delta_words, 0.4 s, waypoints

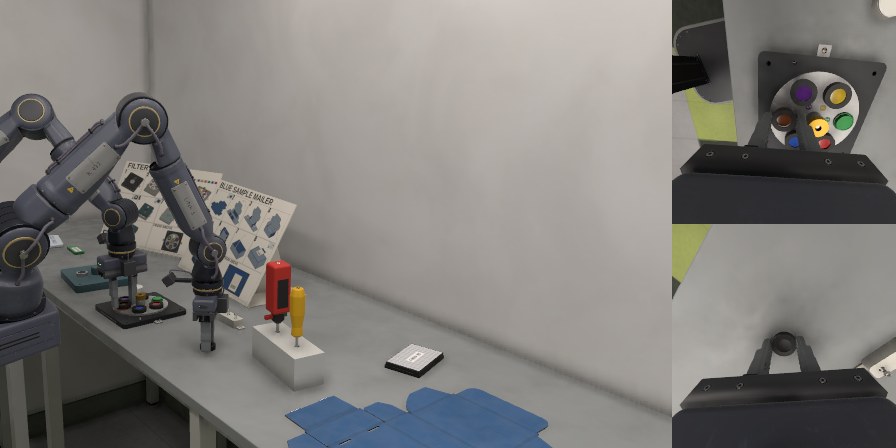R -266 637 1434, 0 100 0, -1 0 100, 34. L -509 612 1613, 0 100 0, 74 0 67, 34. Base. Camera 651, 1 24 97, 100 -4 0

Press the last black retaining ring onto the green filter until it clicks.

R tipaway 0 close 10 L left 1 down 4 away 1 close 10 B500500500
